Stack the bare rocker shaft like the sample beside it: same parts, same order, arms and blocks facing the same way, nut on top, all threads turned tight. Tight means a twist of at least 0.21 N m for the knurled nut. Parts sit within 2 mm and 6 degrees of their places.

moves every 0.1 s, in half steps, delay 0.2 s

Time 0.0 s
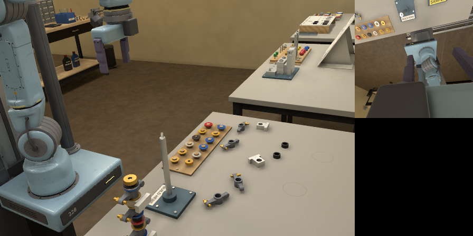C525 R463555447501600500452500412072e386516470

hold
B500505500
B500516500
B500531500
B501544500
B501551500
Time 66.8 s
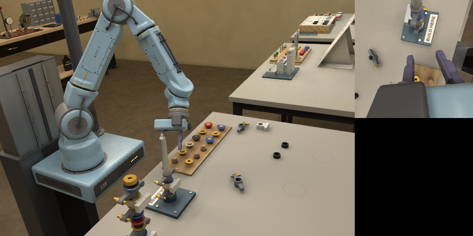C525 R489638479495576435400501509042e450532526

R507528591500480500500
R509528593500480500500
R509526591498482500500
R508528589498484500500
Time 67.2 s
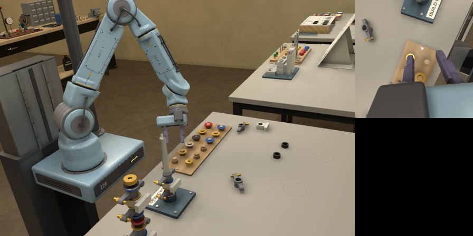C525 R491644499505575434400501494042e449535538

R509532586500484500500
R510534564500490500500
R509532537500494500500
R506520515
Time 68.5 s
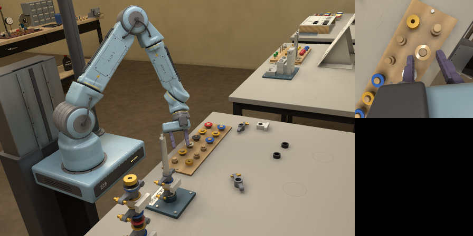C525 R495660516514574435402501480042e455548554

hold
hold
R500500500500500500483
hold
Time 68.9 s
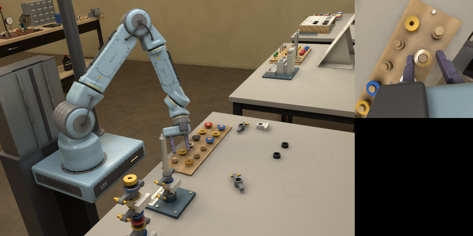C525 R495662514514574435402501480042e456550555

hold
hold
hold
hold
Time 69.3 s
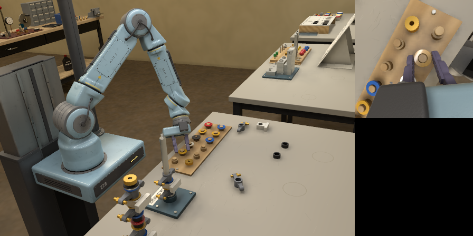C525 R495662514514574435402501480034e456550555

R500486498
R499468496
R499448486500504500500
R497436470500506500500
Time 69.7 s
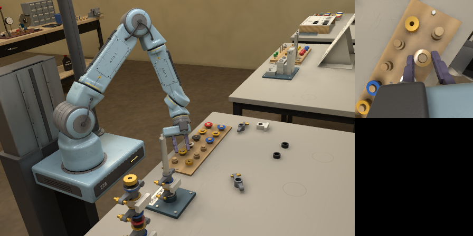C525 R495661514514574435402501480033e456549554

R494430450500508498500
R490432436500510498500
R488436429500512500500
R489436424500512500500
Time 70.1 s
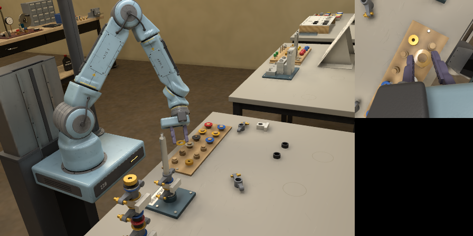C525 R494648507512575434401501484033e450539545

R488436427498512500500
R488434427498512500500
R488434429500512500500
R489434431500514500500
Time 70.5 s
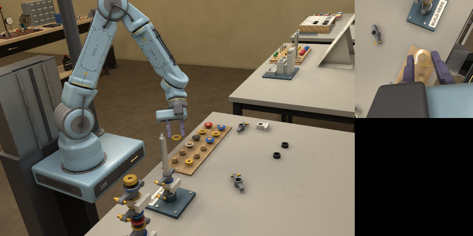C525 R491634491506575434400501493033e442530532

R489434431498514500500
R490434428498512500500
R490436428500512500500
R489438424500512498500
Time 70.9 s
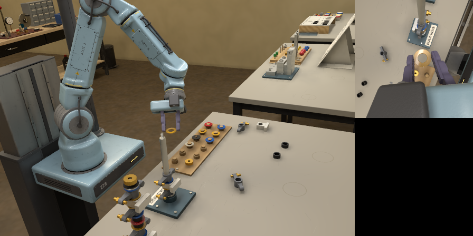C525 R489619476499575433400501502033e434523520

R488448420500512498500
R488462420498510500500
R489482433498508500500
R494502452
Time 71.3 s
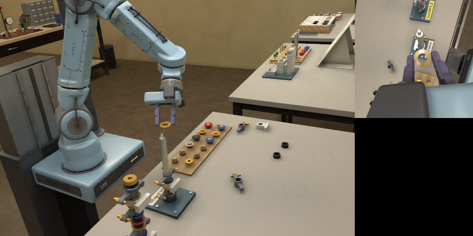C525 R486606459494575434401501511033e427520512

R497506474500502500500
hold
hold
hold
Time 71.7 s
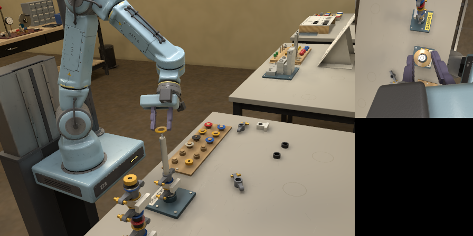C525 R484605448491574434401501515033e429520509

hold
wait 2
R500500502
hold
hold
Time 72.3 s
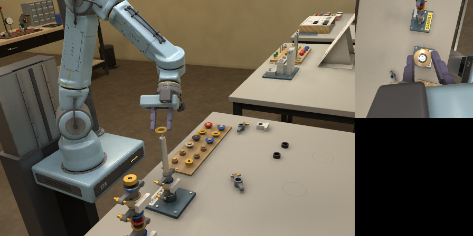C525 R484605448491575434401501515033e429520509

hold
R500516500
R500530500
R500530500
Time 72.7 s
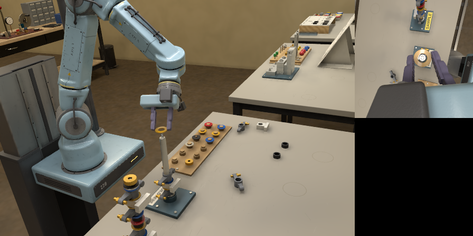C525 R484605448491575434401501515033e429520510

R500520500
R498514500
R500512500
R500508500
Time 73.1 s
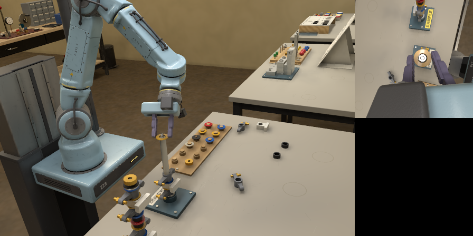C525 R484611448491575434401501515033e433522511

hold
hold
hold
R500516500
R500536500
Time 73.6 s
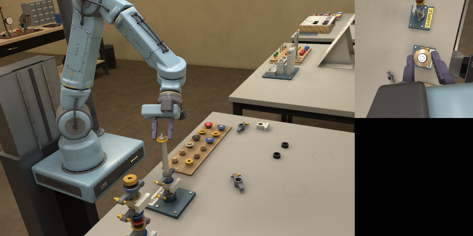C525 R484612448491575434401501515033e434522511

R500558500
R500572500
R500580500
R498578500
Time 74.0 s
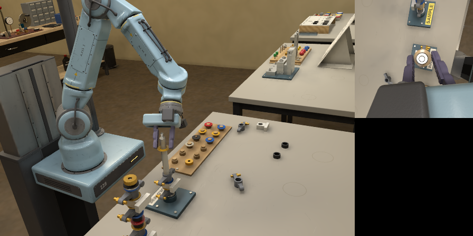C525 R484622448491574434401501515033e440525512

R498568500
R500554500
R500532500
R500512500500500500510
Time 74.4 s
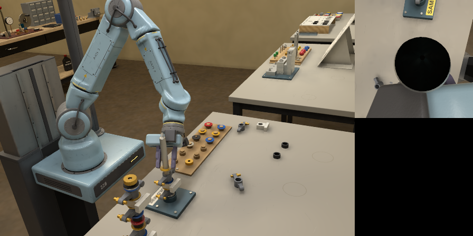C525 R485638448491574434401501515033e455533516

R502502500500500500509
R504500499
hold
hold
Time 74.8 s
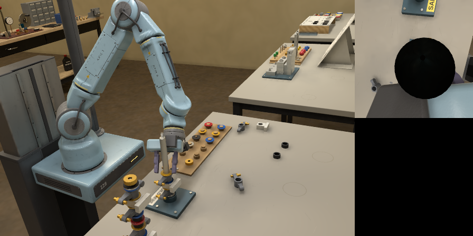C525 R485640448491574434401501515042e459536518

hold
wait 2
R503488512
R504476524
R507462537
